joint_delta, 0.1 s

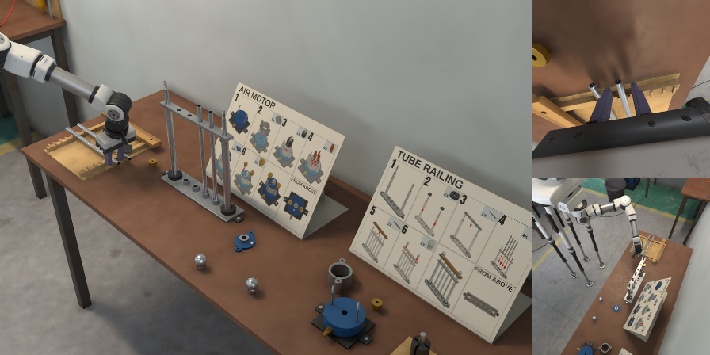R joints -48 98 118 103 99 76 34, 725 93 30, 0 32 -95, -100 0 0, 33. Torso joints 666. Base. Camera -95 -1387 1117, 58 57 -58, 70 -71 0

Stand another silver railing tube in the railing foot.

R501496504497505496499500 B500500500
